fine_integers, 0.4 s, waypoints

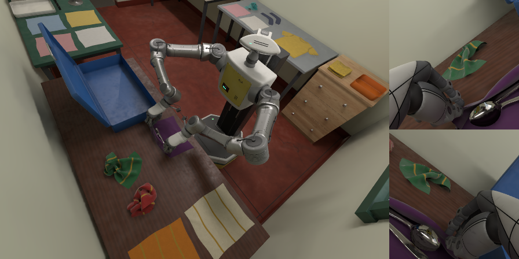R 659 -107 834, 27 0 -96, 96 0 27, 0, tips 18 48 132, 26 61 135, 7 58 133, -11 47 61. L 664 96 834, 28 0 -96, -96 0 -28, 0, tips 19 -51 133, 27 -62 137, 5 -52 133, -11 -46 60. Base. Camera 905 474 1776, -40 -36 -84, -81 58 14
65863,-10738,83412,20786,20737,2888,0,1831,4791,13183,2562,6094,13462,653,5770,13333,-1065,4652,6059,66438,9616,83426,-20723,20719,-2948,0,1863,-5064,13317,2658,-6250,13716,550,-5176,13272,-1070,-4626,6002,0,0,0

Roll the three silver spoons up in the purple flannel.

64239,-10663,82933,20365,20326,3564,0,1840,5481,12962,2414,5458,13232,642,5606,13214,-1064,4592,6067,64854,9622,82832,-20352,20354,-3561,0,1963,-6060,12908,2363,-4991,13284,582,-4915,13174,-1066,-4545,6066,0,-2,-2
